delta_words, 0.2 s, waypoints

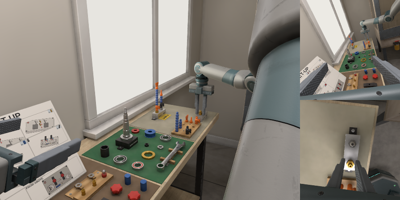R 285 478 1208, 1 100 0, 84 -1 -54, 29. L -207 196 388, 25 22 94, 94 19 -29, 128. Base. Camera 525, 0 31 95, 100 1 0

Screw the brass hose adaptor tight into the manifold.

R right 0 ccw 33 L right 0 tipaway 0 B500500500
